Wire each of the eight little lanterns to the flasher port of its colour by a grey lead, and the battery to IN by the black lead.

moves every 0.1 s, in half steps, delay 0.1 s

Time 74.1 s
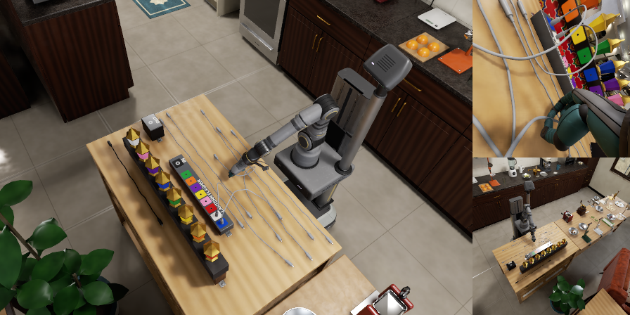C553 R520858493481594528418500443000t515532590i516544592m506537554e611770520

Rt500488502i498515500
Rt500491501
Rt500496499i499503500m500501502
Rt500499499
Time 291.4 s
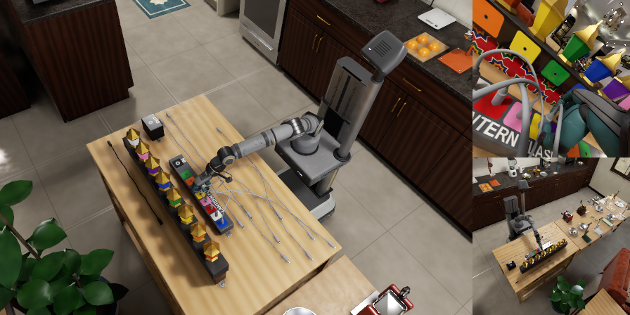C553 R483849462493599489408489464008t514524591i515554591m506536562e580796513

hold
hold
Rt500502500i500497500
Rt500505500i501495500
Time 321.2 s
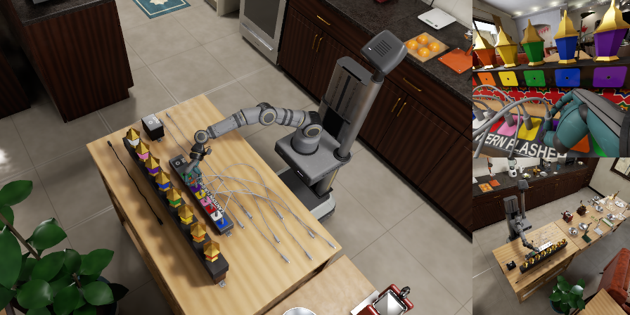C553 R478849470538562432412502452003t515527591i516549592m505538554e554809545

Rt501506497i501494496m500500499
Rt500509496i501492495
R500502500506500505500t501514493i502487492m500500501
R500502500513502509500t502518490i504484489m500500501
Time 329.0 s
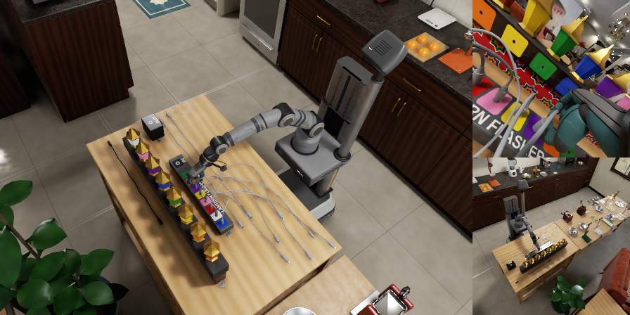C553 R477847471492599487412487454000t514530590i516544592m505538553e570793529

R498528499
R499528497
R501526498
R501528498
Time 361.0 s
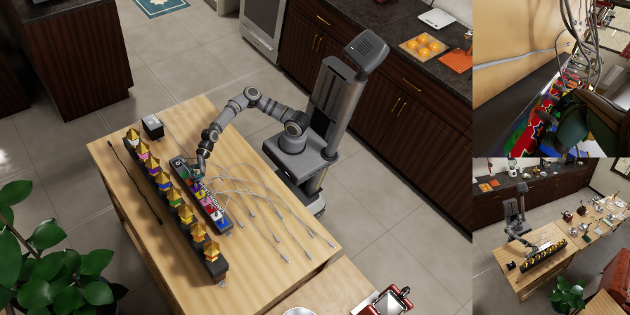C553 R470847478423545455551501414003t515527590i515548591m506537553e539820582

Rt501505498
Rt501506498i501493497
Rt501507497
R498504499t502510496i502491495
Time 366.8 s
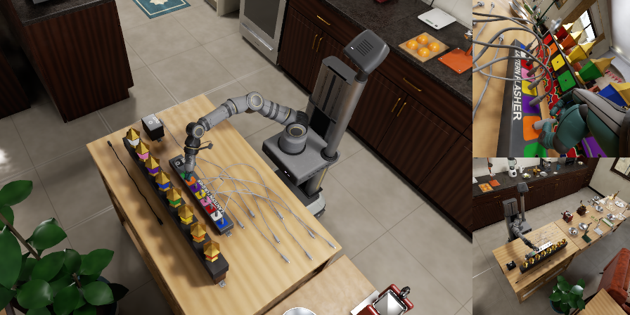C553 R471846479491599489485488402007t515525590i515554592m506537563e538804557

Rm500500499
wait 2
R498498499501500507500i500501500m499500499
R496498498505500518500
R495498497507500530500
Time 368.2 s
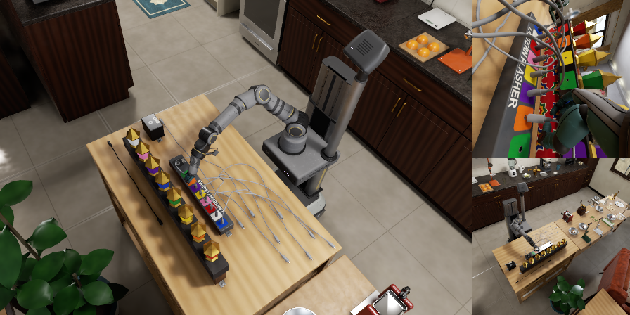C553 R468845478453588498489492401008t515525590i515555592m505536562e546793559

Rm500500501
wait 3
Rt500502500i500497500
Rt500504500i501495500
Ri501494500
Ri501494499
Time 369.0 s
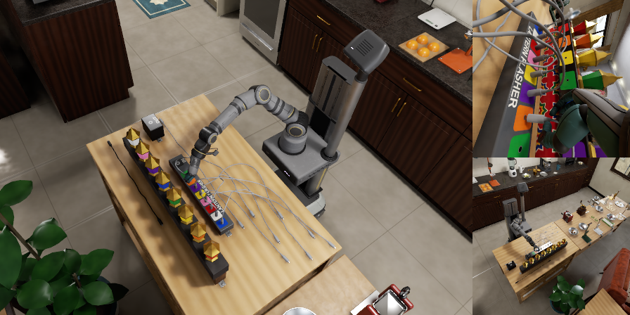C553 R468845478452588498489492401005t515527590i515552592m505536562e546793559

Ri500494500
Rt500501500i500495500
Rt500503500i501495500
Rt500499500i500499499
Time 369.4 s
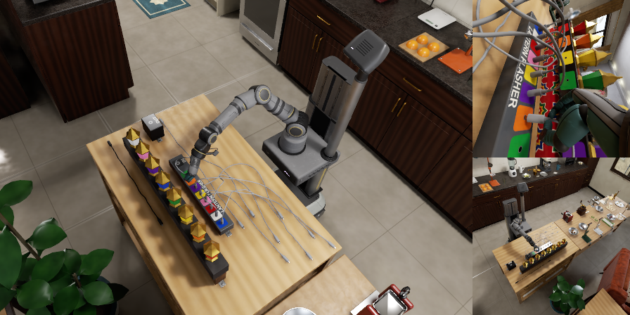C553 R468845478452588498489492401000t515529590i515546592m505536562e546793559

Rt501503498i501496497m500500499
Rt501506497i501493496m500500497
Rt501508497i502492496
Rt501508497m500500497
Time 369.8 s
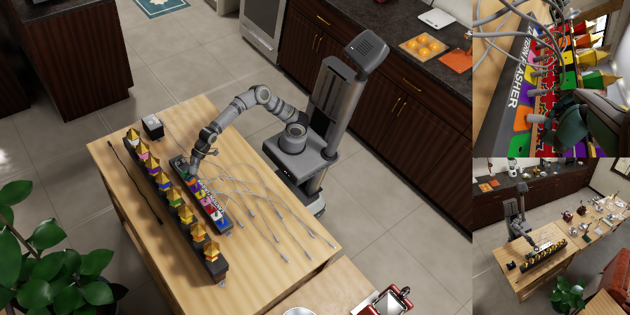C553 R468845478452588499489492401000t515529590i516544592m505536561e546793559

Rm500500497
hold
Rm500500497
hold
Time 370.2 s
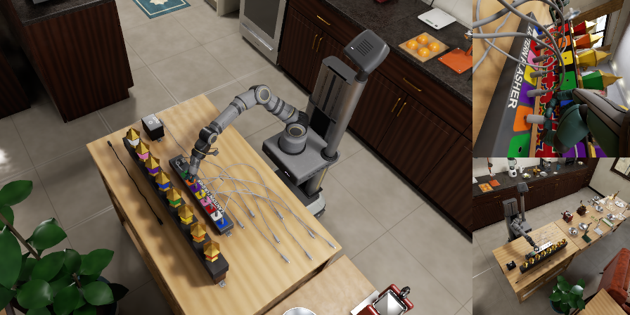C553 R468845478453588498489492401000t514529591i521543592m506536557e546793559

hold
R501502503497498501500i496495497m500500498
R504502502495496502500
R505502503493492501500
R507502504493492501500i499493495m500501498
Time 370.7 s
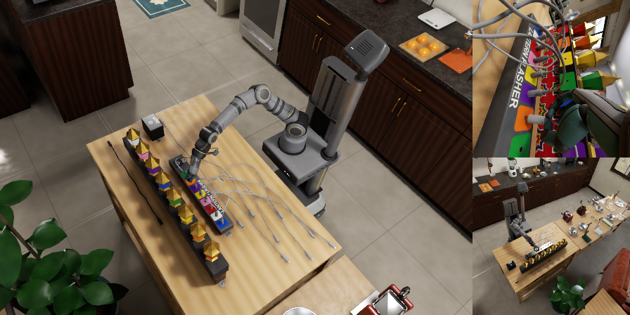C553 R468845478452588496490490401000t513529591i517544592m506536554e546793560

R507502504493490501500
R509504504493492501500
R508504502493492501500
R504506502
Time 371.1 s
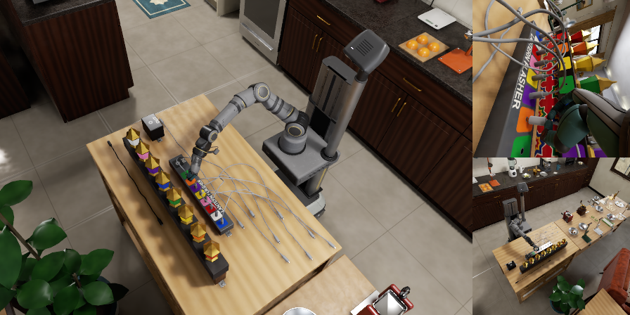C553 R469845478452587490495486401000t514529591i516545592m506537553e545795564

R503508499
Rt501507497i502491494
hold
hold
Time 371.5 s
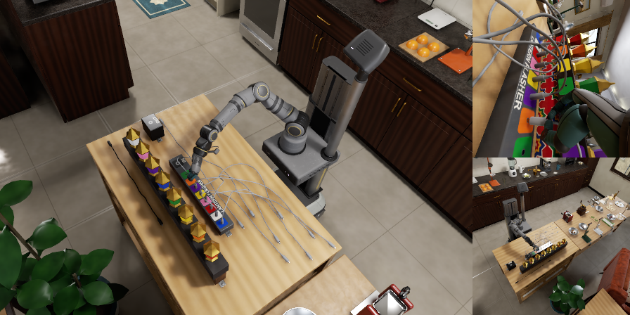C553 R470845478452587488497485401000t514529590i516545592m506537553e545796566

hold
R500506500
R503506499t500506498
R504506500
R507506499
R507506499
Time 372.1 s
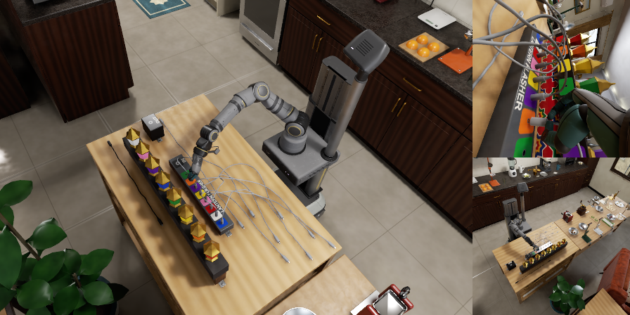C553 R470845478452587488497485401000t512529590i516545592m506537553e545795566

R507506499
Rt504506498i501496499
R502502501t503507498i501496498
Ri501495497
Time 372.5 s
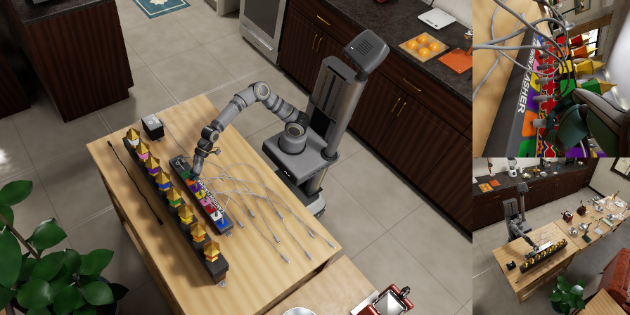C553 R472846478452587488497485401000t512532589i517540590m506537553e545795566

Rt502507497
hold
Ri501494496
hold
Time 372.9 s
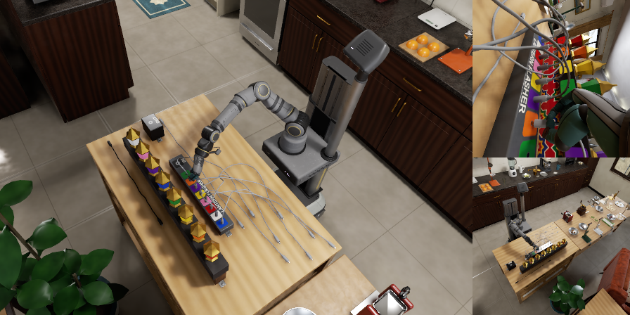C553 R472846478452587488497485401000t513533590i516541591m506537553e546795566

Rt503506497i501495497
R500500500t502504498i500497498m500501499
R500500500499494502500t502499500i500503500m500500502
R502500501500488504500t502493501i499511501m500500505
R501502503500478509500t501489501i498515501m500499508
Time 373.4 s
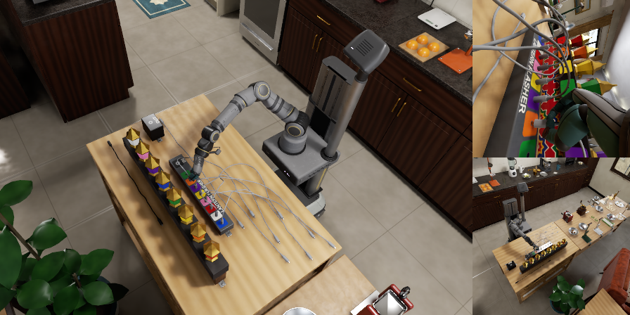C553 R472846478452587488497485401000t513533590i516541591m506538552e545795566

R501502503498470513500t500489501i498513501m500500505
R500500504497464514500t500493500m500500505
R502500505496460516500t500498500i499504500m500500503
R502500505498458517500
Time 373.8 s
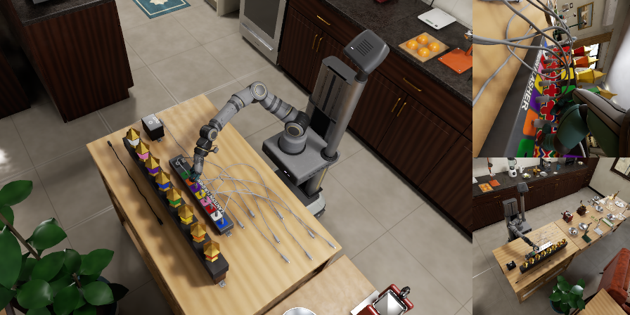C553 R472847478449584481510484402011t514523591i515555592m506537559e542801571

R502502505497458519500
R502502505497458519500
R502502505498458517500i500499500
R502502505498460517500
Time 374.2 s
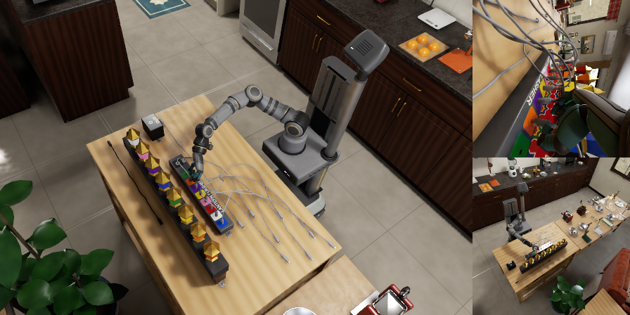C553 R472846479447579468535485407013t514522591i514558592m506537562e539811575

R499502502499464515500
R498502499498470513500i500499500
R496502496499474511500
R496502496498478508500
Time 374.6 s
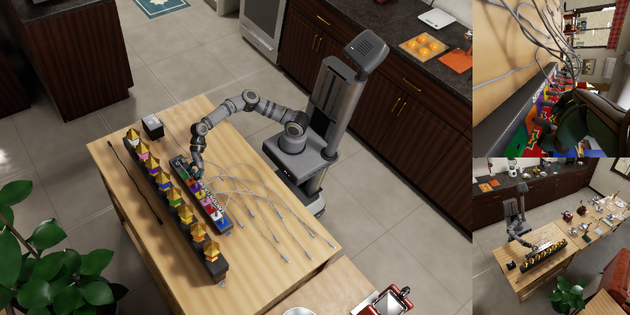C553 R472847479449573454558489419012t514522591i514557592m506537562e536818574

R493504496499482506500
R493502496499482506500
R493502496498482508500
R494502495500482509500
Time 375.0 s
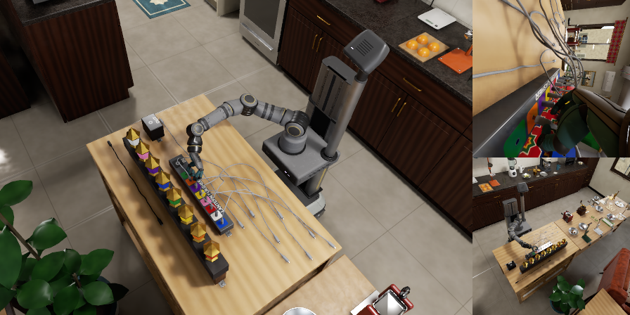C553 R471847478452570447568491427012t514522591i514556592m506537562e534822570

R496504496500484509500
R496504496499486506500
R496502498500488504500
R496500498499492502500
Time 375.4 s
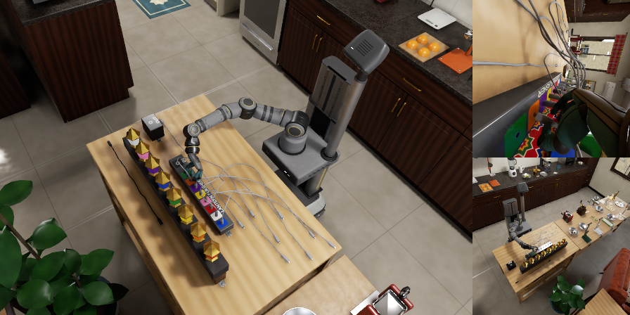C553 R471848477454567442575495434012t514522591i514556592m506537562e533824567

hold
hold
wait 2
Rt501503500i501496500
Rt501505500i501495500
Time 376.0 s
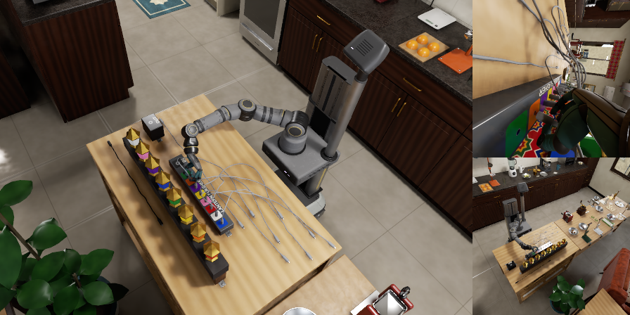C553 R470848477456567440577495437012t514522591i514556592m506537562e533824565

Ri501495500
Rt500503500i500495500
Rt499497500i500495500
Ri500495500
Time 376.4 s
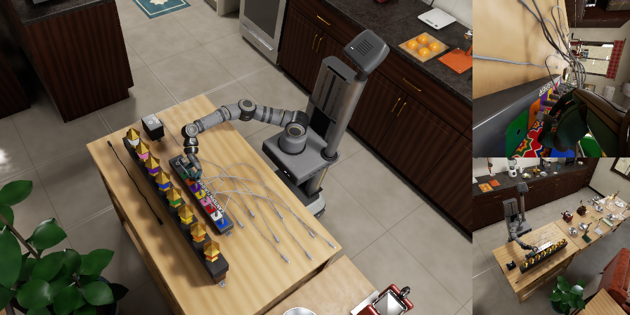C553 R470848477456567440577495437006t515526591i515552592m506537562e533824565

Rt500499499i500499499
Rt501504498i501497498
Rt501508497i501495496m500500497
Rt501508497i501493496
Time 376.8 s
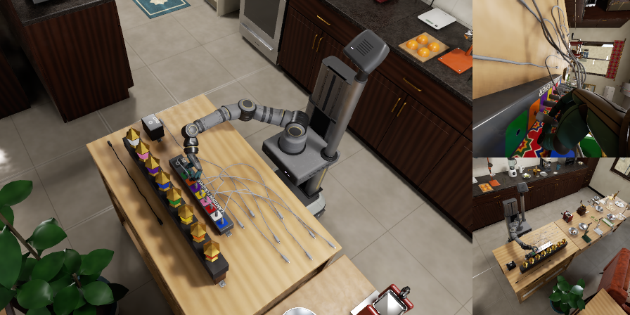C553 R470848477456567440577495437005t514524590i515548591m506537562e533824565

hold
Rt501508498i502493497m500500497
R502500501499500502500
R502500501498500508500t501508497i502492496m500500497
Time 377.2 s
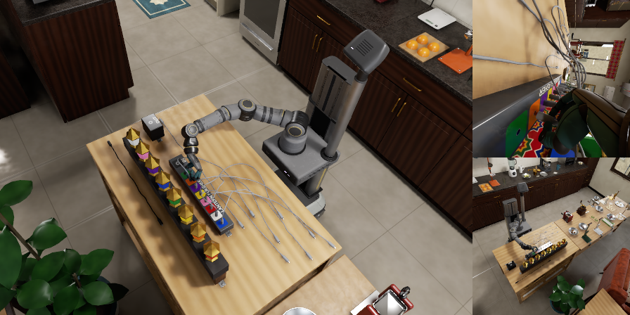C553 R470848477456567440577495437003t515527590i516547591m506537559e533824565

R504500502496500513500m500500497
R503500504495500520500
R504502504492500521500
R504502504493500519500i499491495m500500498
